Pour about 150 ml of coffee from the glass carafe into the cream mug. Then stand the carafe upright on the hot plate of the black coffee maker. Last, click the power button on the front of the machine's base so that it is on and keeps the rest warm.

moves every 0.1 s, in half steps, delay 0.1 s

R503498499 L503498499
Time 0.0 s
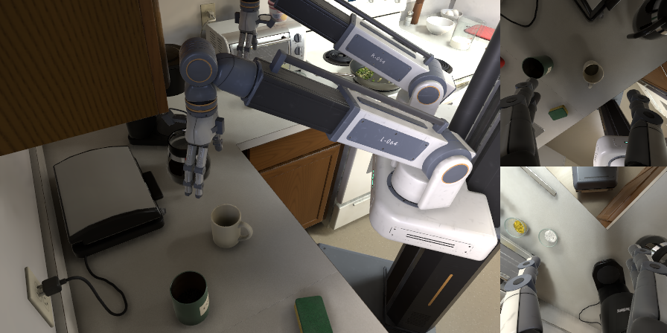C542 R500628532500600500473500404126t500425646i512574647m488574647e523577527 L479629396500600500528500596126t500575645i512426647m488426647e501578400

R499506495497502501500 L510500495500498500500
R492518486492502502500 L523506486499496502500
R483534471482506506500 L539514467501492503500
R476550455476510509500 L554518446501486503500
R470566437466516510500 L561518427498482503500
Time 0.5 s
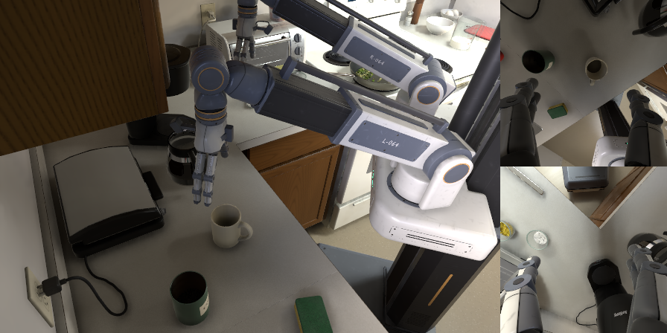C542 R496636526497599488469488406126t500425646i512574647m488574647e522584528 L486632389499600500521500598126t500575645i512426647m488426647e509581394

R466576421455522508500 L562516416498478503500
R466576414449526507500 L561514411498476503500
R468568410446530505500 L559510407498476503500
R472556415446532500500 L559508407498474503500
R477546423445534497500 L559506407499474502500
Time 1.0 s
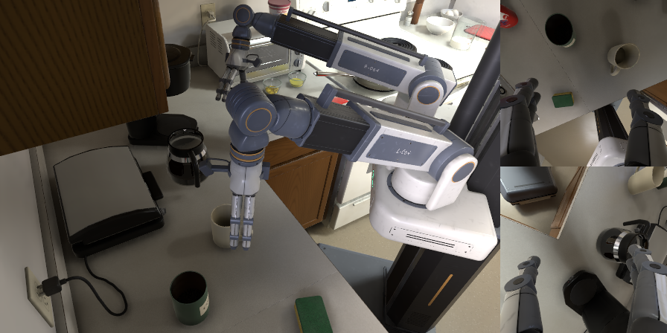C542 R487655502485584448449449431126t500425646i512574647m488574647e520608528 L502636365495600499499501600126t500575645i512426647m488426647e525585376

R479536431446536493500 L559502407497474501500
R481528439445536490500 L560500408496474502500
R483522447447534487500 L564500410496474502500
R485518456448534485500 L565498413496474502500
R486514466449534483500 L563498419496476502500
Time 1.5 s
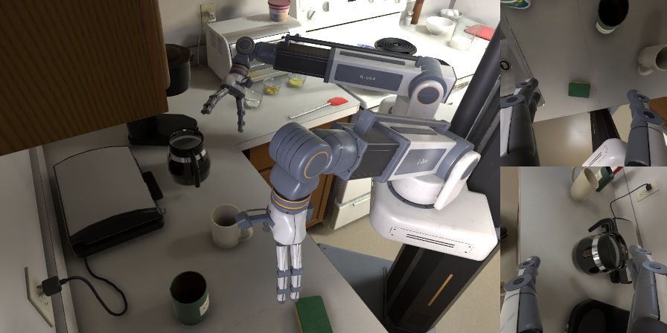C542 R481662486473557423429434476126t500425646i512574647m488574647e523625528 L517637342494600496477503597126t500575645i512426647m488426647e536586361

R486510473450534482500 L562498428497478501500
R485510482450534479500 L553498443497482501500
R486510489451532477500 L537496462497488501500
R486510496451530477500 L521496480500494500500
R487510502452530475500 L509498494500498500500
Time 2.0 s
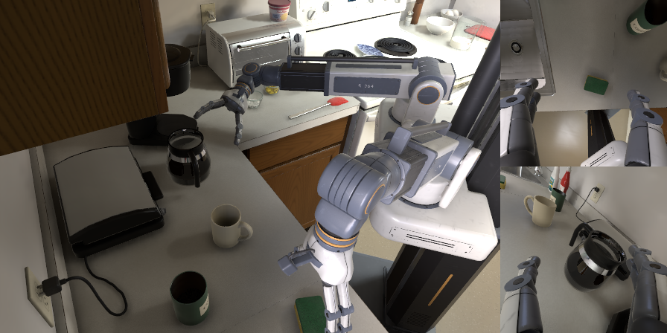C542 R476665480453523415417455533126t500425646i512574647m488574647e529647527 L530637326494600494461503592126t500575645i512426647m488426647e549586347

R489512510454530475500
R491514515456528476500
R492514516461524479500
R494512513468520483500
R497510512475514487500
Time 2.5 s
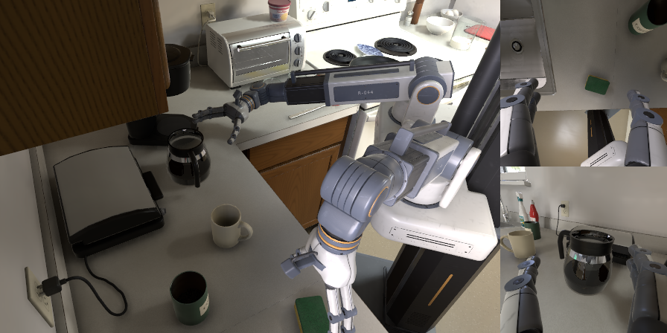C542 R473668484436503423423491563126t500425646i512574647m488574647e536659525 L530637326494600493461504592126t500575645i512426647m488426647e549586347

R499506509485510491500
R500502507491506495500
hold
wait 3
L504496500
R503496499 L504494500
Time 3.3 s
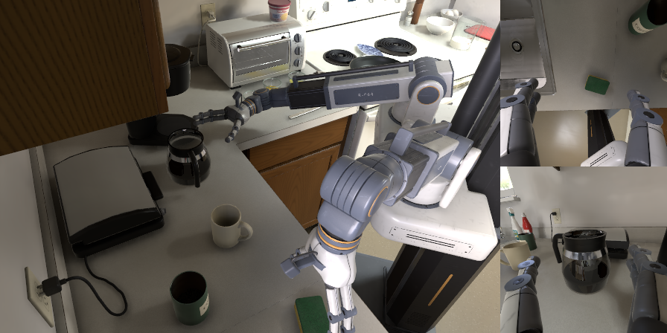C542 R472669485433500426426500567126t500425646i512574647m488574647e537662525 L530637326494600493461504592126t500575645i512426647m488426647e549586347

hold
R502496501
hold
hold
R492498490
R482498480
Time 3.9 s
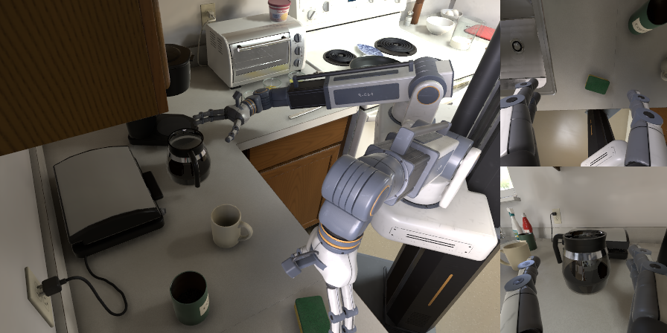C542 R472669485433500426426500567126t500425646i512574647m488574647e537661525 L530637326494600493461504592126t500575645i512426647m488426647e549586347

R472498469 L502498501
R463498464
R461500460
R464502462
R470502465
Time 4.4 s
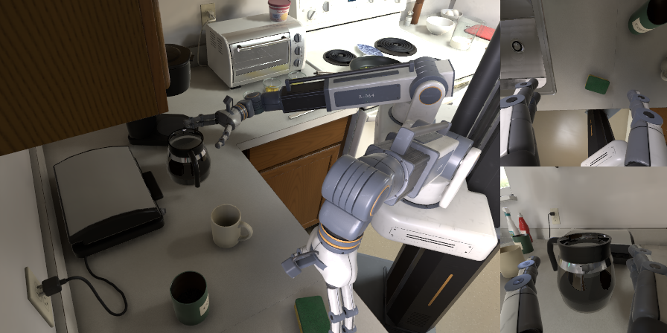C542 R463670475433500426426500567126t500425646i512574647m488574647e527662516 L530637326494600493461504592126t500575645i512426647m488426647e549586347

R475500468
R477500472
R478498475
R480498479
R484498483
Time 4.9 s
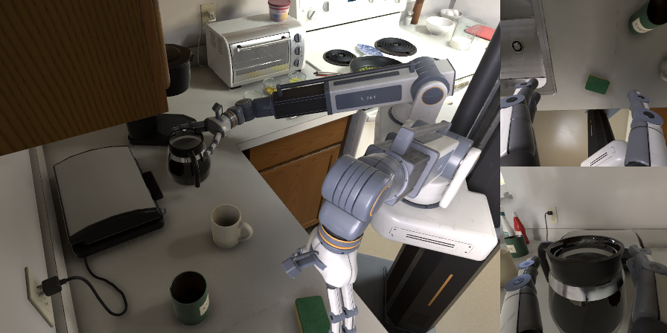C542 R456670467433500426426500567126t500425646i512574647m488574647e521663510 L530637326494600493461504592126t500575645i512426647m488426647e549586347

R492498490
hold
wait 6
Rt500505500i500495500m500495500
hold
Rt500504500i500496500m500496500
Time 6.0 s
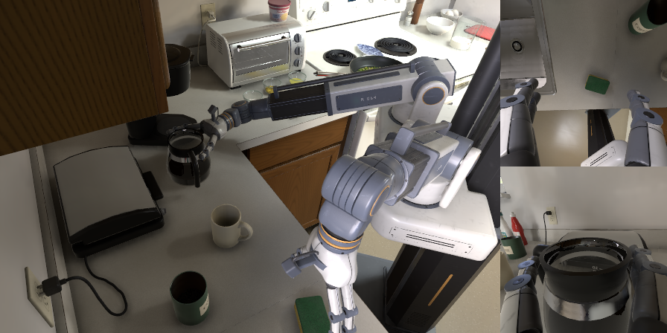C542 R454670465433500426426500567125t500428646i512571647m488571647e520663509 L530637326494600493461504592126t500575645i512426647m488426647e549586347

Rt500504500i500496500m500496500
Ri500496500m500496500
Rt500503500i500496500m500496500
Rt500503500i500496500m500496500
Ri500496500m500501500
Rt500503500i500496500
R503498502t500503500i500496500
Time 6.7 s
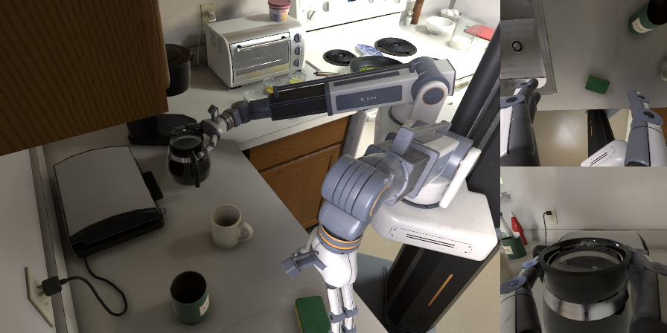C542 R454670465433500426426500567110t500436646i512561647m488566647e520663509 L530637326494600493461504592126t500575645i512426647m488426647e549586347

Rt500503500i500496500
Rt500503500i500496500
R502496501i500501500
R502496501t500502500
Ri500502500
Rt500502500
hold
Rt500497500
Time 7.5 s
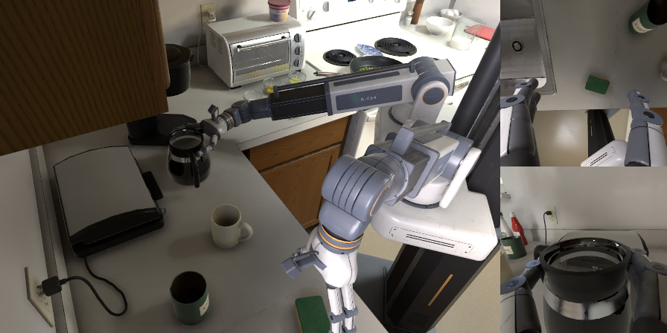C542 R454670466433500426426500567105t500441646i512560647m488566647e520663509 L530637326494600493461504592126t500575645i512426647m488426647e549586347

Rt500505501i500494501m500494502
Rt500500499i500498500m500497500
Rt500502499i500497499m500497499
Rt500502500i500497500m500498500
Rt500516501i500487501m500488502
Rt500528499i500478501m500478503
Rt500530499i500475501m500475503
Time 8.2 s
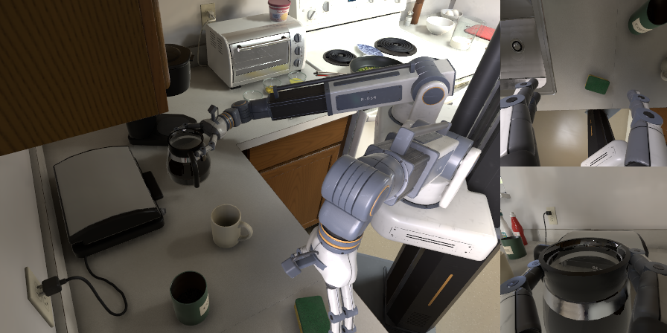C542 R454670466433500426426500567097t500446646i512557647m488562647e520663509 L530637326494600493461504592126t500575645i512426647m488426647e549586347

Rt500531497i500473500m500473502
hold
hold
Ri500472499
R504492500
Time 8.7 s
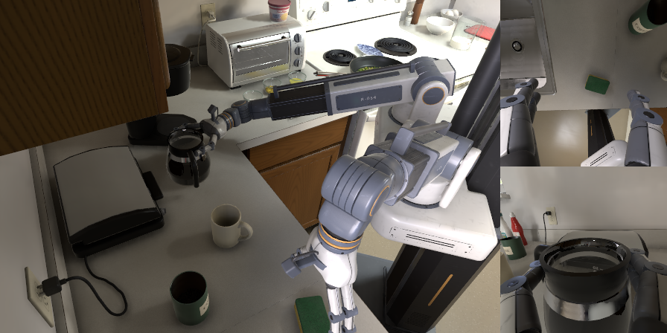C542 R454670466433500426426500567095t500446646i512557647m488562647e520663509 L530637326494600493461504592126t500575645i512426647m488426647e549586347

R505482499
R508466495
R512452491
R519440484
R526432476499498502500
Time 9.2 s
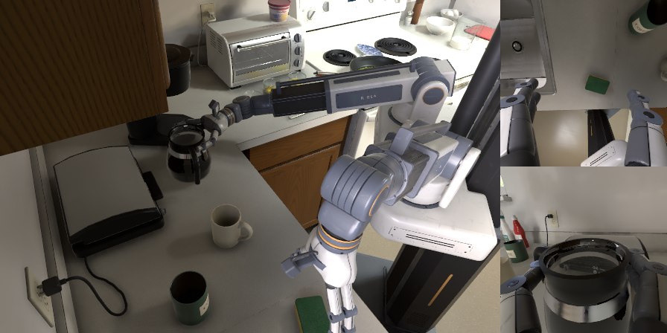C542 R456662463433501426426500567095t500447646i512556647m488561647e522656507 L530637326494600493461504592126t500575645i512426647m488426647e549586347

R535428465
R544428454500496500500
R552434445500494500500
R554442437499494502500
R558450432497494498500
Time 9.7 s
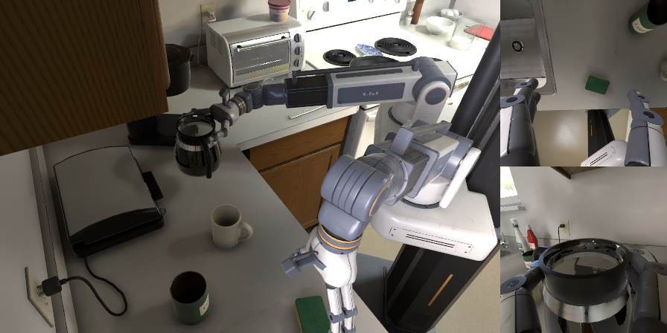C542 R468645450436501424424500564094t500447646i512556647m488561647e532642498 L530637326494600493461504592126t500575645i512426647m488426647e549586347

R560456429496494495500
R561460427492494490500
R560466424486494485500
R557472425480494479500
R555478428478494475500
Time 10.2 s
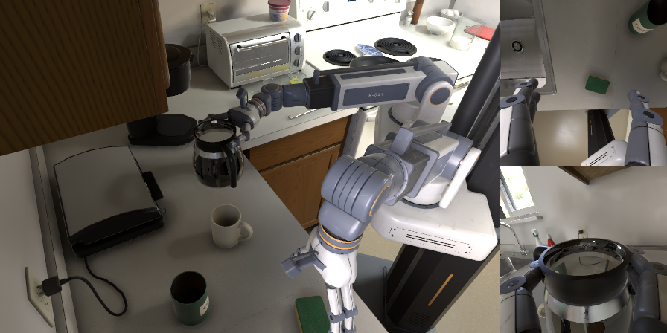C542 R482637431439501421421512560094t500447646i512556647m488561647e543636486 L530637326494600493461504592126t500575645i512426647m488426647e549586347

R551484435479494473500
R547490437480494471500
R545498438478496470500
R545504438478496470500
R542512439478496470500
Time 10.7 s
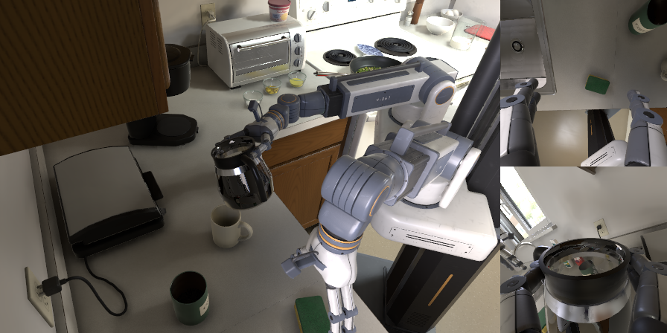C542 R496636411443500418427547550094t500447646i512556647m488561647e554634471 L530637326494600493461504592126t500575645i512426647m488426647e549586347

R541518436478496470500
R540526438482496472500
R534532444486498477500
R529532452489498484500
R523528462492498490500
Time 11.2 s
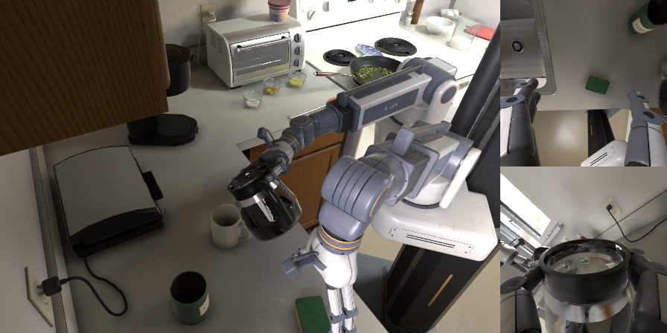C542 R505645395445500416439568540094t500447646i512556647m488562647e561641459 L530637326494600494461504592126t500575645i512426647m488426647e549586347

R517522473495500492500
R511516481
R509508489
hold
hold
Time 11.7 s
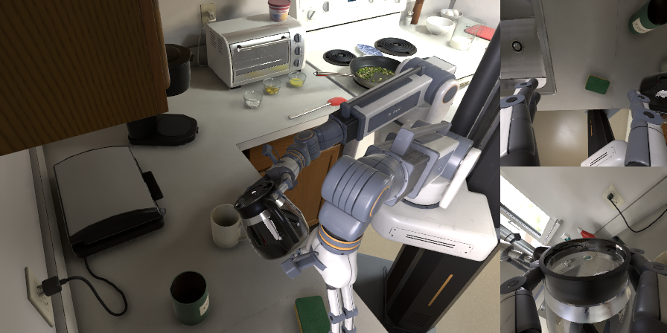C542 R507649390445500416440570539094t500447646i512556647m488562647e562645454 L530637326494600494461503592126t500575645i512426647m488426647e549586347

hold
hold
R498498503495500492500
R496502507493500489500
R489506510489500487500
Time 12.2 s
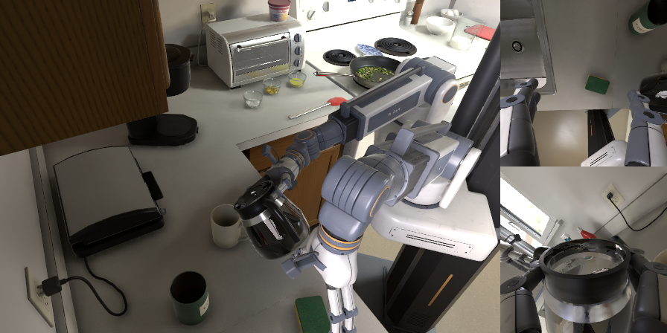C542 R507650390445501416443573538094t500447646i512556647m488562647e562645455 L530637326494600494461503592126t500575645i512426647m488426647e549586347

R486508512487500483500
R483510513486500477500
R483512513484500476500
R483512513484500476500
R483510513484500476500
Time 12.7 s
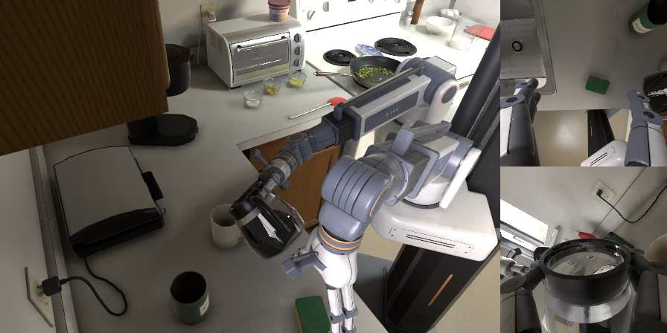C542 R502654393445500416455585529094t500447646i512556647m488562647e558648456 L530637326494600494461503592126t500575645i512426647m488426647e549586347

R486508512485500479500
R488504512488502481500
R492502509489502484500
R493498508489500484500
R493496508490500485500
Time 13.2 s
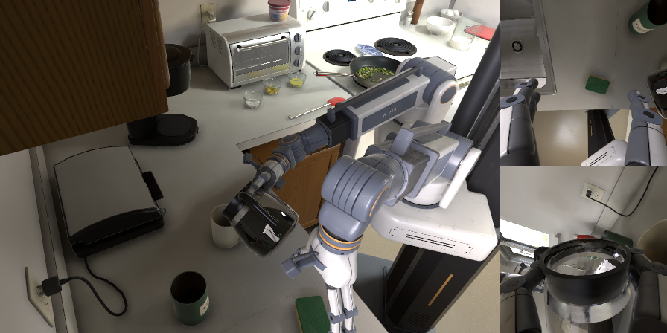C542 R498657395445500416470593520094t500448646i512556647m488562647e554651458 L530637326494600494461503592126t500575645i512426647m488426647e549586347

R494494506490500485500
R496494507489500487500
R496494507489500487500
R496494507491500488500
R497492505491500488500t500531496m500471501
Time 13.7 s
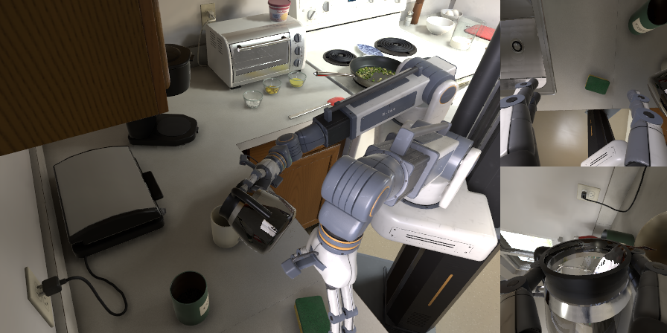C542 R496657396445500416482598512094t500448646i512556646m488562647e552651459 L530637326494600494461504592126t500575645i512426647m488426647e549586347

R499492506491500488500
R500492504493500489500
hold
hold
hold
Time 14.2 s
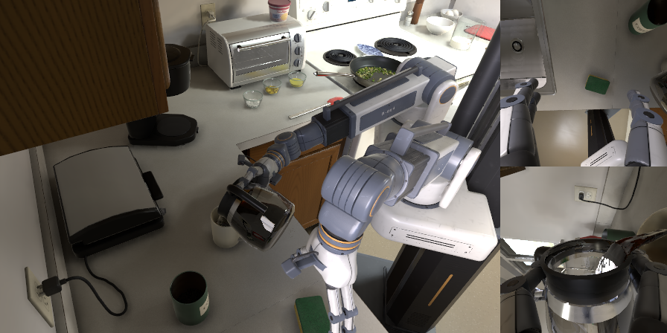C542 R495656397445500416487599509094t500449646i512557646m488563646e551650459 L530637326494600494461504592126t500575645i512426647m488426647e549586347

hold
hold
hold
hold
hold
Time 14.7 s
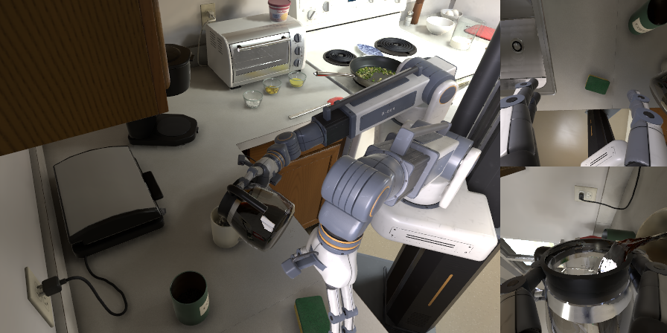C542 R495656397445500416487599509094t500449646i512557646m488563646e551650459 L530637326494600494461504592126t500575645i512426647m488426647e549586347

hold
hold
hold
hold
R501496503496500495500
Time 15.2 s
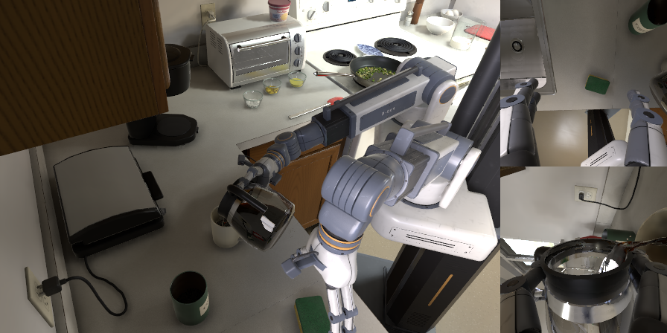C542 R495656397445500416487599509094t500449646i512557646m488563646e551650459 L530637326494600494461504592126t500575645i512426647m488426647e549586347

R500494504494500494500
R501494503496500495500
hold
hold
hold
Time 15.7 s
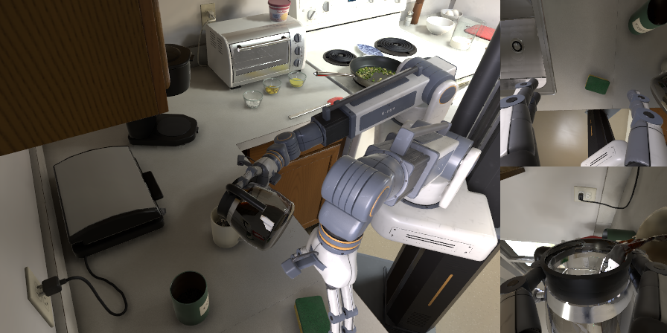C542 R495656397445500416489599507094t500449646i512557646m488563646e551650459 L530637326494600494461504592126t500575645i512426647m488426647e549586347

hold
hold
hold
hold
hold
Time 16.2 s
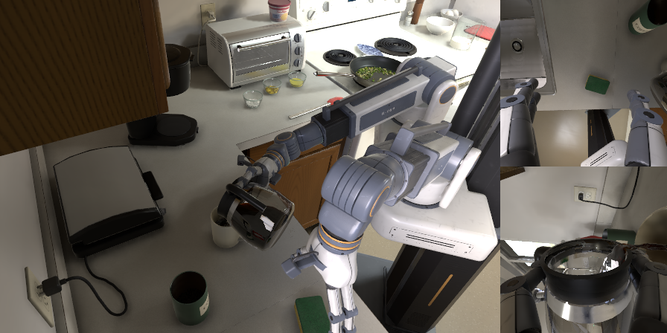C542 R495656397445500416489599507094t500449646i512557646m488563646e551650459 L530637326494600494461504592126t500575645i512426647m488426647e549586347

R502494504498500496500
R502494504496500495500
hold
hold
hold
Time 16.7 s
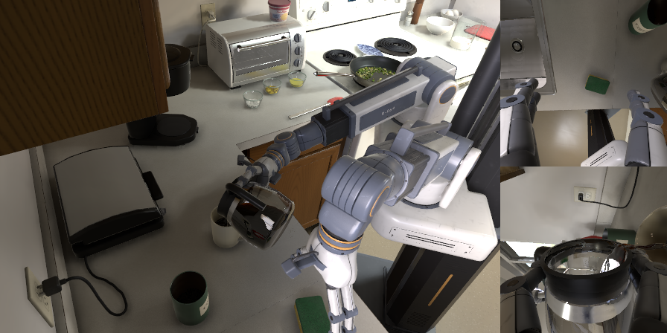C542 R495656397445500416490599506094t500449646i512557646m488563646e551650459 L530637326494600494461504592126t500575645i512426647m488426647e549586347

hold
hold
hold
hold
hold
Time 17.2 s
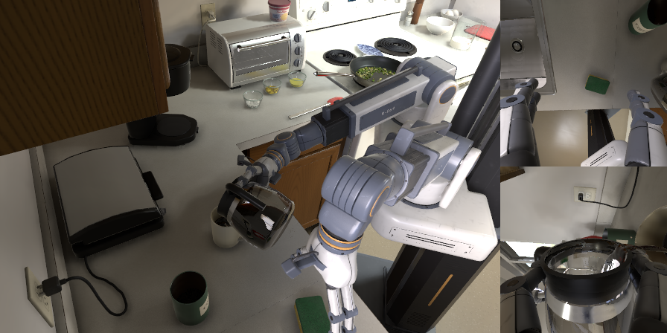C542 R495656397445500416490599506094t500449646i512557646m488563646e551650459 L530637326494600494461504592126t500575645i512426647m488426647e549586347

R504496500502500504500
R508498498506500509500
R512500496511500516500
R515500495514500523500
R517494491515500525500
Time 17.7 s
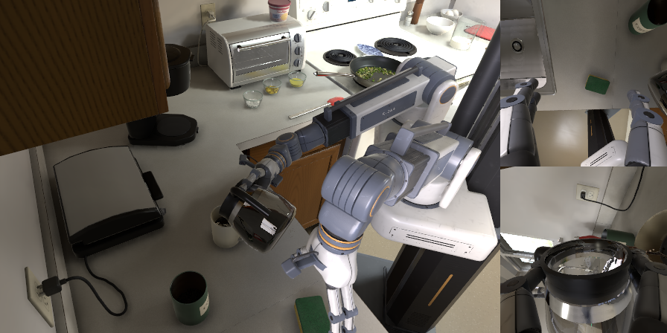C542 R497657396445500416480597514094t500449646i512557646m488563646e552650459 L530637326494600494461504592126t500575645i512426647m488426647e549586347

R521490489517500526500
R524484487517500526500
R527478486518500525500
R527474486516500524500
R528472484516498524500
